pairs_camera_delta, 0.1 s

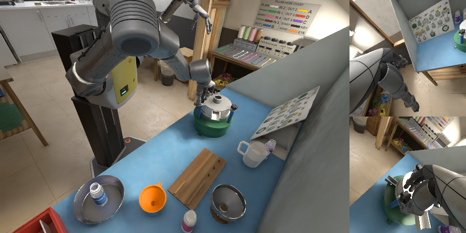R 142 -90 857, -6 76 65, 60 -49 63, 41, tips 14 22 134, 26 79 135, 7 79 136, -11 44 71. L 171 -588 1123, -7 76 64, -95 -24 19, 104, tips 9 10 133, 25 -112 135, 7 -113 135, -11 -113 131. Base. Camera 1464, 7 -76 -65

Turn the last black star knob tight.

R: position x=+0 y=+1 z=+0 rotation rx=+0.6 ry=-7.3 rz=-6.1 thumb thumb_x=+0 thumb_y=+0 thumb_z=+0 index index_x=+0 index_y=+0 index_z=+0 middle middle_x=+0 middle_y=+1 middle_z=+0 ring ring_x=+0 ring_y=+0 ring_z=+0 | L: position x=+0 y=+1 z=-2 rotation rx=+0.1 ry=+0.0 rz=+0.1 | base forward=+0 left=+0 turn_left=+0.0
